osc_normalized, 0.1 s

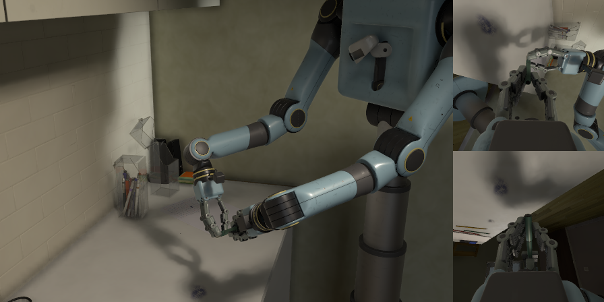R 519 -99 146, 0 55 -83, -100 1 1, 13. L 520 -16 196, 1 -83 -56, 0 -56 83, 9. Camera 1078 919 755, -47 -83 -31, -87 49 0

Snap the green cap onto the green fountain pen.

[-0.002, -0.004, -0.003, 0.000, 0.000, 0.000, 0.34, 0.000, 0.000, 0.000, 0.000, 0.000, 0.000, 0.99]
